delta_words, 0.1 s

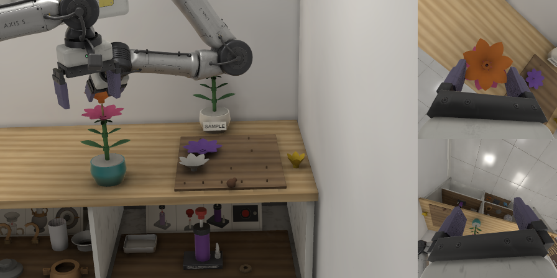R -248 434 1264, 0 100 0, -86 0 -52, 94. L -324 632 1870, -36 71 61, 86 0 52, 76. Base. Camera 927, -1 39 92, 100 3 0

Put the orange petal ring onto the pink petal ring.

L down 7 near 1 close 7
